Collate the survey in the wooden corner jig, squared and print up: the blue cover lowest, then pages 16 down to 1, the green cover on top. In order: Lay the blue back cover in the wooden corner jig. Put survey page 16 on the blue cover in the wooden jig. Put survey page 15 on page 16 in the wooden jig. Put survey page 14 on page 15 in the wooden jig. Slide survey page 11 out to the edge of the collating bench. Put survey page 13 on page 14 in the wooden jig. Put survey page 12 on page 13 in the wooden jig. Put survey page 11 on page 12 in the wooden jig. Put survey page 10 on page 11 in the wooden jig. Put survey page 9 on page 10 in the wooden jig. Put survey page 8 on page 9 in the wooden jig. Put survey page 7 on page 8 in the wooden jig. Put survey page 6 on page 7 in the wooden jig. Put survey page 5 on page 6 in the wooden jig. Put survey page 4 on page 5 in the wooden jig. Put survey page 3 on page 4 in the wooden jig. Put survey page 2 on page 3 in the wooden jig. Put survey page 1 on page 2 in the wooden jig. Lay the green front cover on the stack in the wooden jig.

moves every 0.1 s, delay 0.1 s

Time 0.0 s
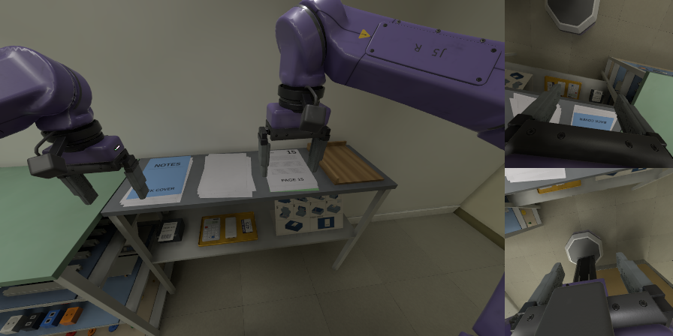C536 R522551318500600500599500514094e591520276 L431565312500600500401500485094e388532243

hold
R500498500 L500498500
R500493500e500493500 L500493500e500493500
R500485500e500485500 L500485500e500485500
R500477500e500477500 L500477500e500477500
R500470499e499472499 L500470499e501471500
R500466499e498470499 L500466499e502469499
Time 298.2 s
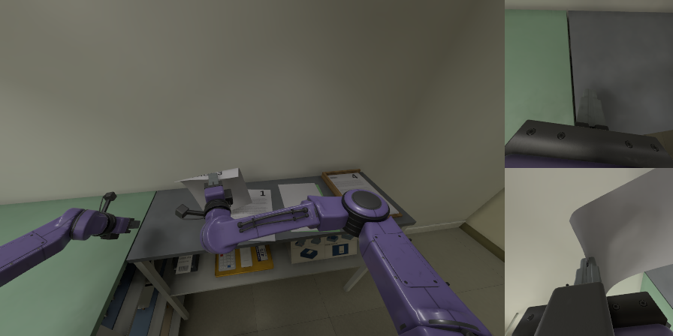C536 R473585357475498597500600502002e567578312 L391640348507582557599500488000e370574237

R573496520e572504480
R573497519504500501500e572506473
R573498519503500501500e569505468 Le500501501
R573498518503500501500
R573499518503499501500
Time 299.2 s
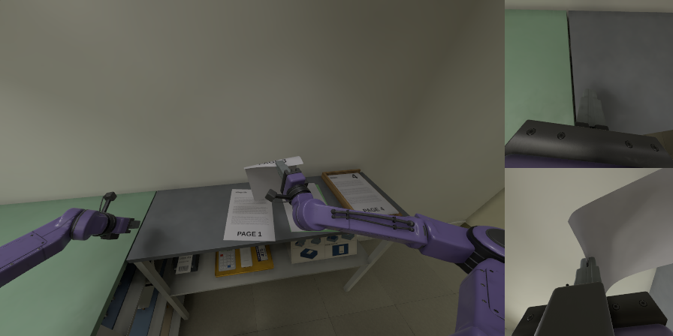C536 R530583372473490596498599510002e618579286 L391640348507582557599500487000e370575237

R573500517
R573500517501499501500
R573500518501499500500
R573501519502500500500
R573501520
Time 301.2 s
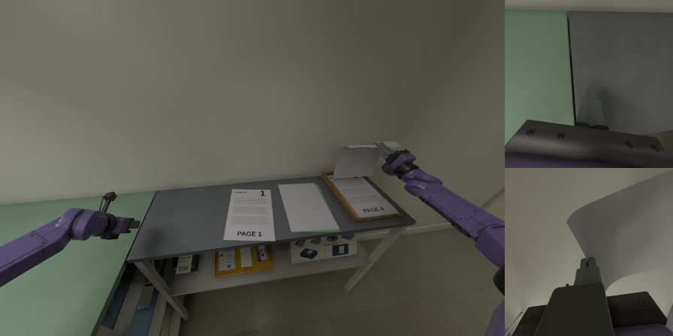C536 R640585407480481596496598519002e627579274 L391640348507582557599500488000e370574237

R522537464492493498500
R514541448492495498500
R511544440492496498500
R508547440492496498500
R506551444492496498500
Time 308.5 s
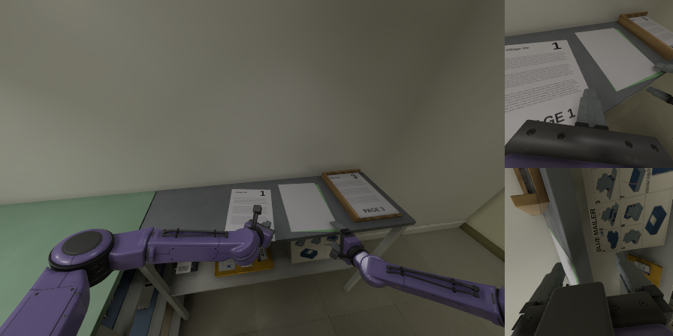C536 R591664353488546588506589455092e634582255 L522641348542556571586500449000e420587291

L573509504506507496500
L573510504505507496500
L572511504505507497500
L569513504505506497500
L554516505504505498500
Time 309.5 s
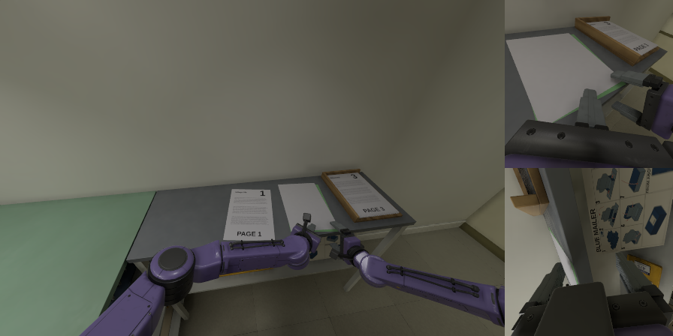C536 R591665353488546588506589455092e634582255 L566650351555546570579500438000e458601288

hold
hold
R500504500 L501505500
R500508500 L502511500
R500511500 L502516499
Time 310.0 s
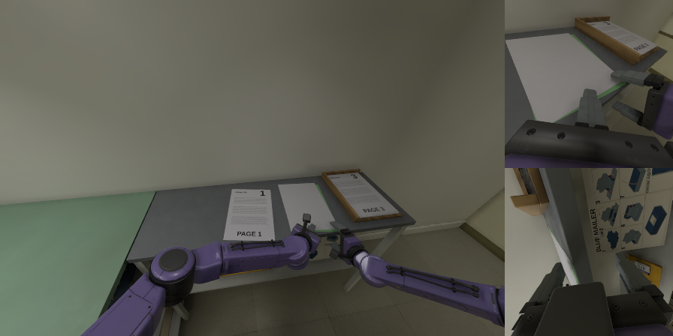C536 R591665353488546588506589455092e634582255 L566650351555545570579500438000e459601288

R501511500 L501517500
R500507500 L500513500
R501503500
R509503501
R519503504
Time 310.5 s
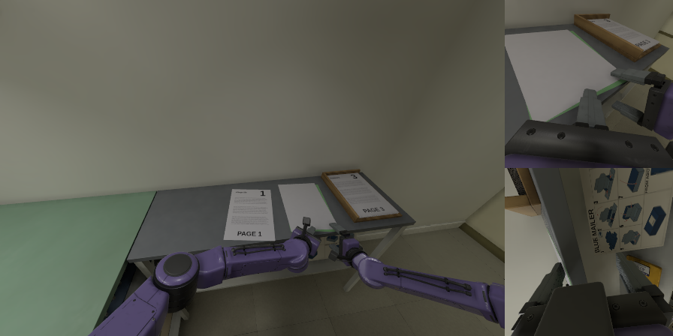C536 R592667354488545589506589456093e633583259 L567654352555544571578501438000e461604287

R528503506
R532503506
R524503505
R514502503 L500505501
R506499502 L500498501
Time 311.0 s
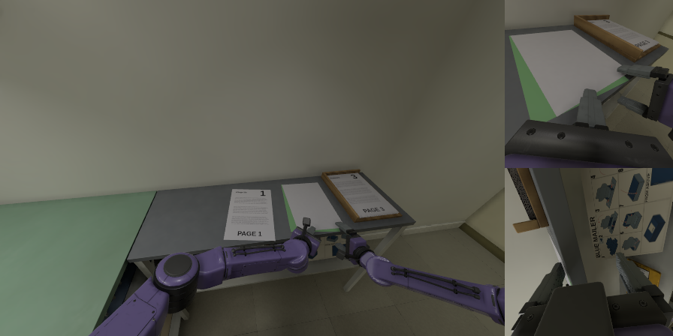C536 R600667355488545589507589456093e634582256 L567654352556544571578501438000e461604287

R501495501 L498490504
R489495500 L488487519
R475495499 L476487536
R464497497 L465492549499499500500
R458499498 L460495556
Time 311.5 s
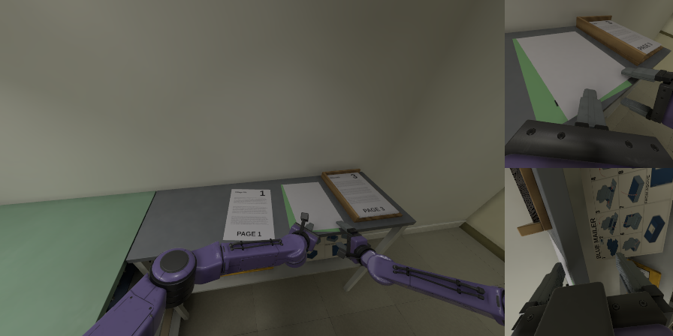C536 R598666355488545588506589455092e633582254 L563651355555545570579501438000e458602288

R457500498 L459499559
R457501498 L460501557499500500500
R457500497 L467502548
R460500497 L474502536
R470501497 L484503522
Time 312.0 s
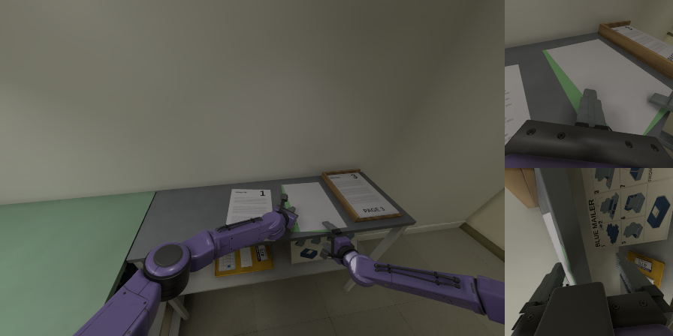C536 R582666354488546588506589455092e631583262 L549651377554546570579500439000e456598289

R483503498 L491505512
R492506499 L497510504
R498507500 L499514501
R499506500 L500512500
R501503498
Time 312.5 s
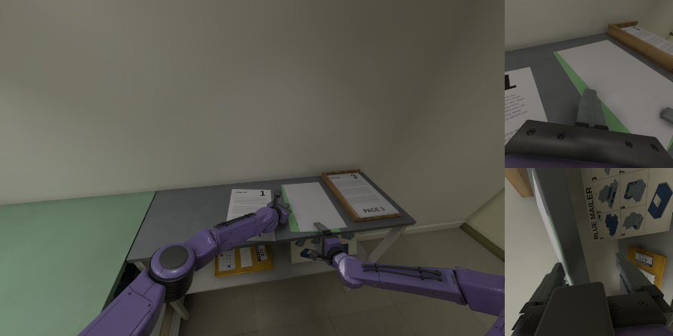C536 R574667354488545588506589455093e629585268 L545654382555546570579500439000e459599289

R505503493
R511503486 L499507500499499501500
R516503479
R519503474
R519503475
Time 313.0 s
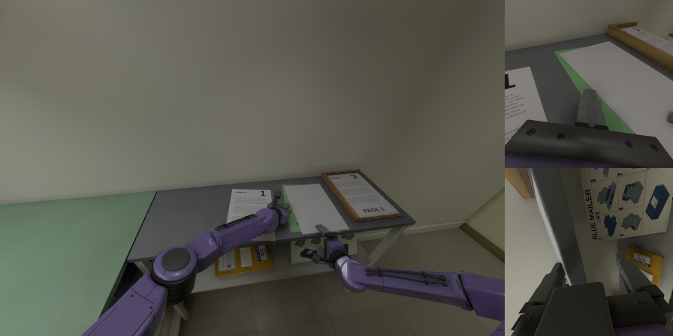C536 R576667351488545589507589456093e631584266 L546654383555545570579500439000e460600289

R516503479
hold
R506501495500500501500 L499506500
R506494502505499501500 L499498500
R509484506512498502493 L498489500
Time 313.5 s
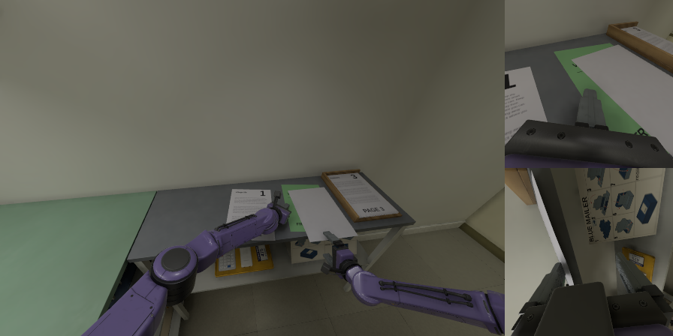C536 R581668344488545589506589456092e633583258 L545654383554545571579500439000e460600289

R511476508517497503500 L493482498
R512473507520496503465 L486475494
R512475506521496504500 L480474490
R511480506520496504500 L479475490
R507488505515497503500 L484483493
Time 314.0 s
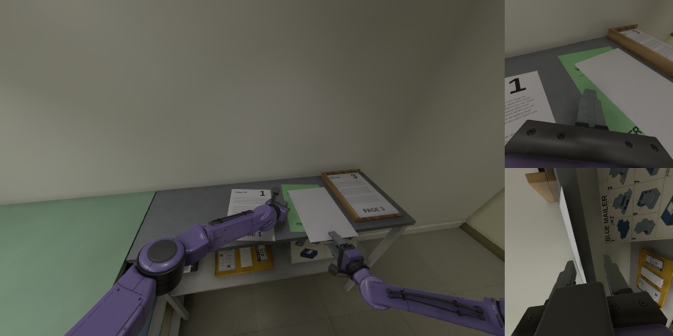C536 R585660346484526595505597475050e634583254 L542648381554546570579500439000e451595292

hold
L497496498
R500499500502500500460
R500499500501500500460
R500499500500500500460
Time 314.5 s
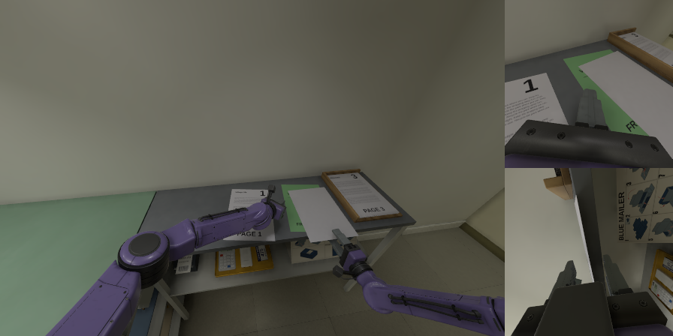C536 R587657347481513597503599488042e633584256 L538644379554546570579500439000e444592293

R500500500500500500488
hold
hold
hold
R500477503501500500500
R500455508501501500500
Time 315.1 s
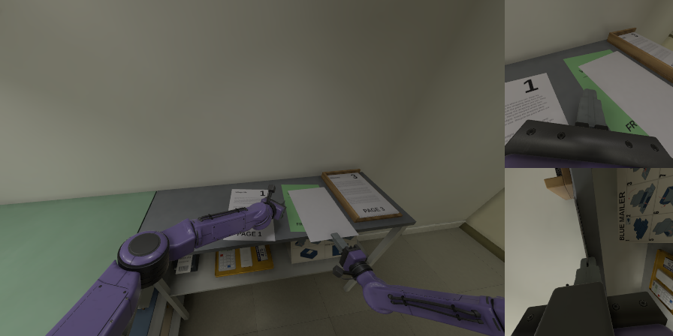C536 R587657347481512597503599488002e633584256 L538644379554546570579500439000e444592293

R500437515502504500500e508488462
R500430521502506500500e505489468
R501430526501509500500e503491480
R502430530500511500500
R503432532498513500500
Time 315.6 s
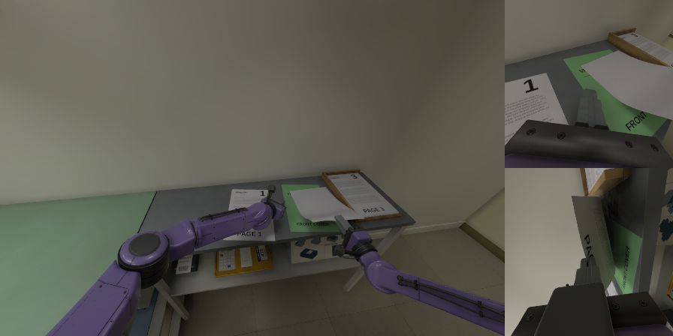C536 R588633354488511599502599489002e635580245 L538644379554546570579500439000e444592293

R503432532497515500500
R504433531494517501500
R505434530491520501500
R506436530488522501500
R507437528484525500500
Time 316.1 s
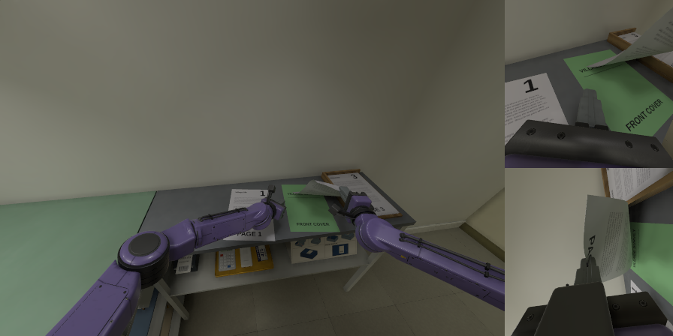C536 R590607367510516598498599484002e635579247 L538644379554546570579500439000e444592293

R507437524480527496500
R507438517476528492500
R506444507472525486500
R506453499469521480500
R506465497468511475500
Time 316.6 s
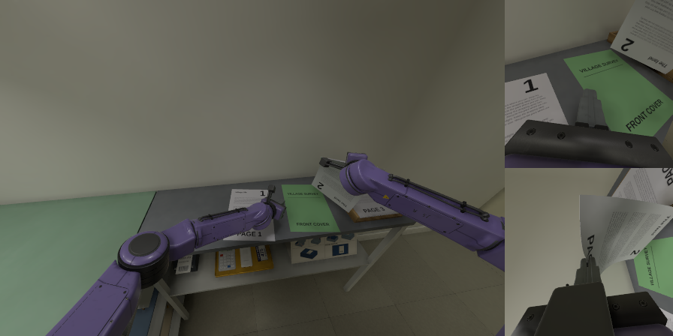C536 R593583375544538581498591458002e629573269 L538644379554547570579500439000e444592293

R508475498468503471500
R509484502468495469500
R510490504469490468500e487484514
R510494507469486468500e491489509
R510496508470483468500
